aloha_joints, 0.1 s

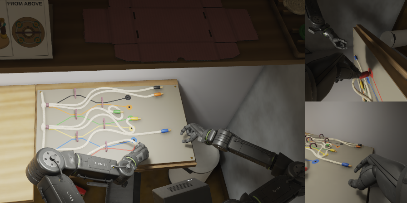R joints 75 81 -91 123 59 -31 75, 484 -240 53, 8 56 -82, 99 -13 0, 13, tips 13 22 105, 13 58 105, 5 36 62, -8 34 55, -18 33 50. L joints 99 25 -125 123 -2 -47 47, 478 -37 41, 78 -4 -62, 0 100 -7, 0, tips 7 -39 104, 16 -39 104, 5 -38 53, -8 -36 48, -18 -35 43. Torso joints 689. Base. Camera -134 275 1385, 50 -27 -82, -28 -95 14
[1.733, 0.432, -2.187, 2.155, -0.027, -0.817, 0.817, 0.00, 0.007, -0.039, 0.104, 0.016, -0.039, 0.104, 0.005, -0.038, 0.053, -0.008, -0.036, 0.048, -0.018, -0.035, 0.043, 1.313, 1.410, -1.591, 2.141, 1.034, -0.547, 1.313, 0.16, 0.013, 0.022, 0.105, 0.013, 0.058, 0.105, 0.005, 0.036, 0.062, -0.008, 0.034, 0.055, -0.018, 0.033, 0.050, 0.689, 0.000, 0.000, 0.000]

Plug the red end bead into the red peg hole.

[1.748, 0.435, -2.185, 2.166, -0.009, -0.819, 0.814, 0.00, 0.013, -0.031, 0.105, 0.014, -0.047, 0.105, 0.005, -0.038, 0.056, -0.008, -0.035, 0.051, -0.018, -0.033, 0.046, 1.313, 1.410, -1.591, 2.141, 1.035, -0.547, 1.312, 0.16, 0.013, 0.022, 0.105, 0.013, 0.057, 0.105, 0.005, 0.037, 0.062, -0.008, 0.034, 0.055, -0.018, 0.034, 0.049, 0.689, 0.000, 0.000, 0.000]
